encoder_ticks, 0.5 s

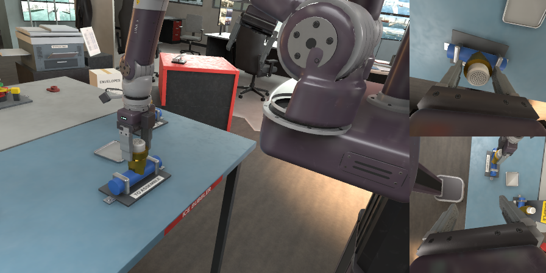R joints 20 2 9 134 39 47 22, 321 -172 366, 9 46 -88, 94 25 23, 94. L joints -9 59 4 99 0 18 -167, 464 124 110, 0 0 -100, 8 -100 0, 68. Torso joints 894. Base. Camera 1 617 490, 42 -79 -44, -85 -51 11
2272,2067,2151,3572,2497,2582,2300,94,1946,2714,2098,3179,2053,2249,151,68,894,0,0,2048

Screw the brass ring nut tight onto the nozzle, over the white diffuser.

2272,2067,2151,3572,2497,2582,2299,94,1945,2710,2114,3166,2044,2252,831,68,894,0,0,2048
